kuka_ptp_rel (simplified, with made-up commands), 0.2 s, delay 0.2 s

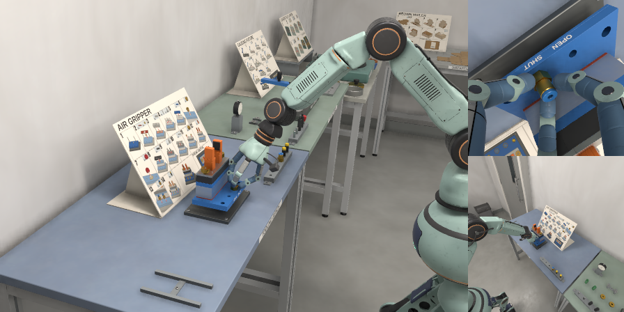R joints -8 31 98 36 18 -56, 602 133 75, 42 26 -87, 74 45 50, 21, tips 0 -21 145, 16 8 146, -13 10 148. Torso joints 272. Base. Camera 164 1418 768, 30 -86 -41, -94 -34 3

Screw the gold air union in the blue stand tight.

PTP_REL {A1 -0.05, A2 0.02, A3 -0.02, A4 -0.06, A5 -0.02, A6 0.09}
GRIP(1.5)
SET_thumb({thumb_x 0.0, thumb_y 16.5, thumb_z -7.7})
SET_index({index_x -19.5, index_y -11.1, index_z -12.6})
SET_middle({middle_x 18.0, middle_y -10.6, middle_z -14.3})
